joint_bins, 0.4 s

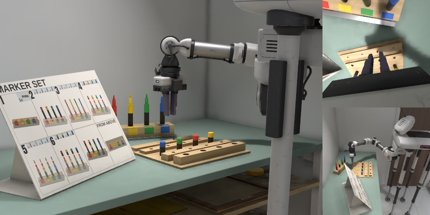R joints 59 100 -82 104 -78 96 -134, 724 -52 110, -1 1 -100, -1 -100 -1, 18. Torso joints 565. Base. Camera -597 1136 429, 74 -65 -17, -66 -76 1

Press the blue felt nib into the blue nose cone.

135 118 116 145 116 117 135 41 128 128 128 128
